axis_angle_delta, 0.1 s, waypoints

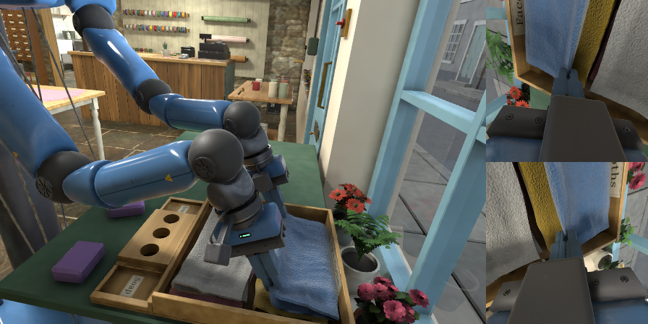R 716 -330 838, 43 0 -90, 90 -1 43, 5. L 718 -131 837, 44 -1 -90, -90 1 -44, 5. Base. Camera 706 -673 1189, -13 91 -40, 98 17 6

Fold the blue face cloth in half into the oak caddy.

right position: -1.3 0.0 -1.0; rotation: -0.06 1.00 0.01 3.4; gripper: 0.5
left position: -1.3 0.0 -1.0; rotation: 0.13 0.99 0.00 2.8; gripper: 0.5
base: 0.0 0.0 0.0
